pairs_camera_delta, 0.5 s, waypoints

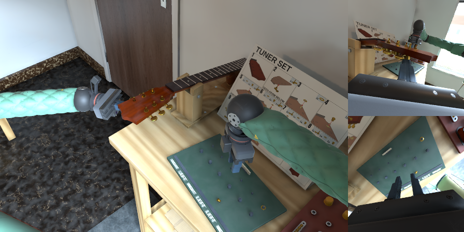R 171 136 932, 0 70 71, 15 70 -70, 25. L -136 -27 1078, 90 16 -41, -41 65 -64, 0. Base. Camera 1719, -1 -70 -71

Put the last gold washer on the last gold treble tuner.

R: position x=+96 y=+116 z=+23 rotation rx=+0.0 ry=-15.4 rz=-15.6 | L: position x=+1 y=-2 z=-3 rotation rx=-0.3 ry=+0.5 rz=-0.5 | base forward=+0 left=+0 turn_left=+0.0
